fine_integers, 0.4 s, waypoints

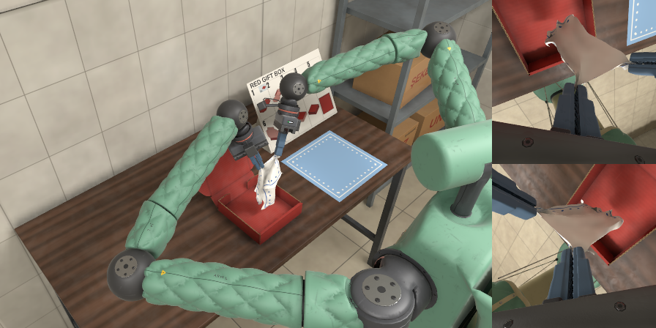R 630 -51 271, -19 48 -86, 74 -51 -45, 2. L 628 38 273, -24 -29 -93, -43 -82 37, 2. Base. Camera -81 777 1214, 53 -51 -68, -70 -72 0
62963,-5093,27144,-23429,-11280,-495,202,62814,3840,27332,26939,-6917,-2348,229,0,0,0

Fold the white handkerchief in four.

63989,-4836,26558,-23424,-11277,-500,529,63826,3698,26751,27072,-7037,-1791,472,5,3,9
